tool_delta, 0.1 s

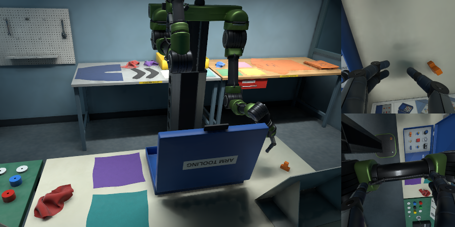R 7 196 1314, 0 100 0, 21 0 -98, 126, tips 0 -75 146, 12 74 147, -12 74 147. L 512 758 1128, -2 100 0, 100 2 2, 36, tips 0 27 146, 12 -26 146, -12 -26 147. Base. Camera 864, 1 44 90, 100 -3 0

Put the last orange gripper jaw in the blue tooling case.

L487554499499500478499t500500500i500500500m500500500 B500500500
